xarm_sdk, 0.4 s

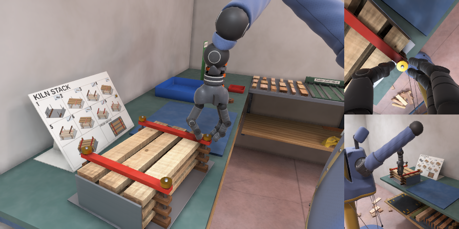R 517 -21 1010, 0 0 -100, -68 -74 0, 32, tips 0 -28 176, 15 27 178, -15 27 178. Base. Camera 193 617 1372, 55 -74 -39, -79 -61 5
arm.set_servo_cartesian([516.6, -21.0, 1009.7, 179.9, 0.0, -42.6])
arm.set_gripper_position(179)
arm.move_thumb(0.0, -27.9, 176.5)
arm.move_index(15.2, 26.5, 177.8)
arm.move_middle(-15.2, 26.8, 178.1)
base.move(0.0, 0.0, 0.0)

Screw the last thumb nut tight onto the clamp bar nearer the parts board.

arm.set_servo_cartesian([515.1, -20.3, 1009.9, 179.9, 0.2, -3.1])
arm.set_gripper_position(128)
arm.move_thumb(0.0, -22.9, 176.5)
arm.move_index(15.2, 23.0, 177.8)
arm.move_middle(-15.2, 22.3, 178.1)
base.move(-0.1, 0.0, 0.0)
